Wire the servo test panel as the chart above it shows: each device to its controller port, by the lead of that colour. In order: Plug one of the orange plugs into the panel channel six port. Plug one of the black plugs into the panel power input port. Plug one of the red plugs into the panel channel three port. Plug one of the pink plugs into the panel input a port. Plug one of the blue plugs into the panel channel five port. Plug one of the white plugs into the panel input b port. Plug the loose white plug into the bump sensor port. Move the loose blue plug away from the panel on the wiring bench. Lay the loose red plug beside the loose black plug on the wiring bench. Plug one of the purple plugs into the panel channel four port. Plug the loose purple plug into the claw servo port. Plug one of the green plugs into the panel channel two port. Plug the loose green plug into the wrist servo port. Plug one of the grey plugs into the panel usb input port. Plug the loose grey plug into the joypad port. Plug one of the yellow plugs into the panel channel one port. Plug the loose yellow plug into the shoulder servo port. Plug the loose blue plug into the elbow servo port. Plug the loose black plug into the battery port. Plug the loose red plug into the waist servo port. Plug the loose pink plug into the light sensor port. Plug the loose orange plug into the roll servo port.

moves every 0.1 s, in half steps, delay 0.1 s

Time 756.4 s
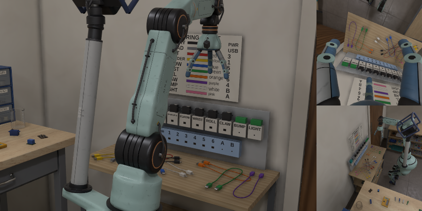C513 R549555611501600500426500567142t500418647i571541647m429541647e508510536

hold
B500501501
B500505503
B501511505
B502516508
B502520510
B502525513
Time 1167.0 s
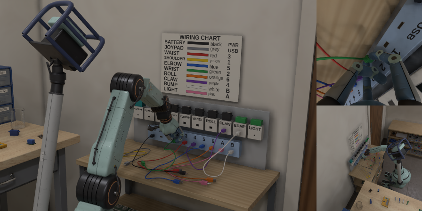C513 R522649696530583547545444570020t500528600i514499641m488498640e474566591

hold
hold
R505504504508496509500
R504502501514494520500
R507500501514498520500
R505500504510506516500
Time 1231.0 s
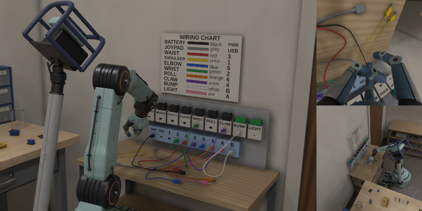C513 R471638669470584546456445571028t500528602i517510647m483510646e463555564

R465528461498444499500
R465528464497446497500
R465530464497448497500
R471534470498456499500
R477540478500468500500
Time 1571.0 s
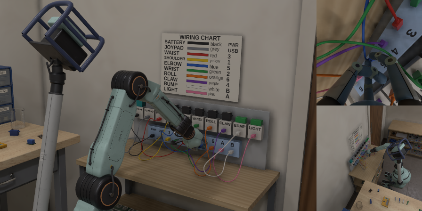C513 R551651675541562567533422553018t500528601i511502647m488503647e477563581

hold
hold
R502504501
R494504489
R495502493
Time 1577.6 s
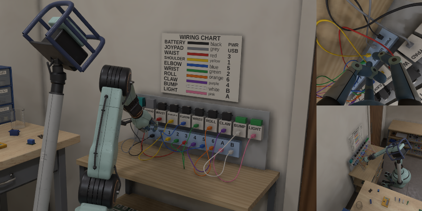C513 R493638694538569562536428559025t500528602i515508647m486508647e465559578

R518530528
R516526524
R513524522
R511520520
R508514515
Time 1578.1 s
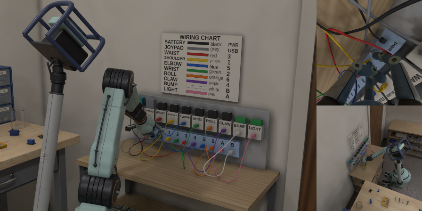C513 R497646701538568562536427558025t500528602i515508647m486508647e466562587

R506508508
R502504504
R500502503
hold
hold
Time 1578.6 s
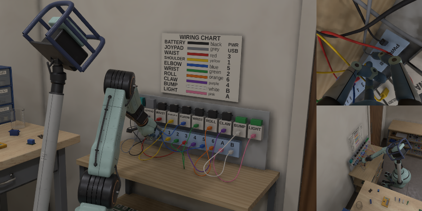C513 R498648703538568562536427558025t500528602i515508647m486508647e467563588

hold
R502504501
R503510505
R505514510
R505514510
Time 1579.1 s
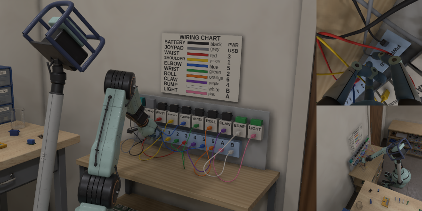C513 R498649704538568562536427558025t500528602i515508647m486508647e467564590

R505512507
R503508505
hold
hold
hold
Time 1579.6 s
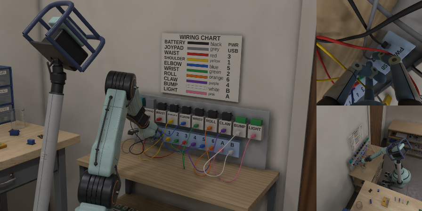C513 R499651705538568562536427558025t500528602i515508647m486508647e467565592

Ri495497500m504498500
hold
hold
hold
hold
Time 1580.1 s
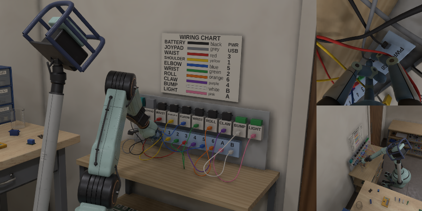C513 R499651705538568562536427558019t500528602i511506647m489506647e467565592

hold
hold
Rt500500499
Rt500500498
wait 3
R502500504t500500501
R503500505t500500502
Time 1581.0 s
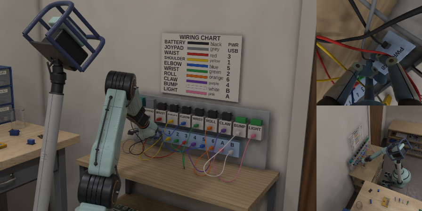C513 R499651705538568562536427558019t500528600i510506647m489506647e467565592

R506500508
R506498511i500501500
R508498512i500503500m501503501
R508500512t500500499i499507501m501507503
R510500513t500500498i499512502m501513504
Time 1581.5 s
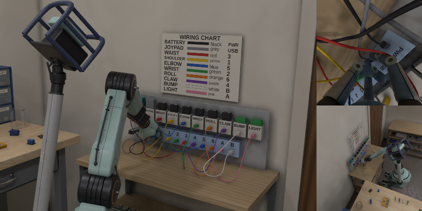C513 R500651706538569562536427558016t500528602i510501646m490501645e468566593

R510498513i499517503m500518505
R510498513i501518504m496520505
hold
hold
hold
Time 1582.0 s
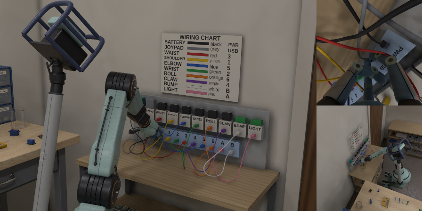C513 R500651706538569562536427559016t500528600i510502645m491501646e468566593

R502502501
R494502489
R495500493
Ri501495499m500496498
R502500504i501488498m500490497
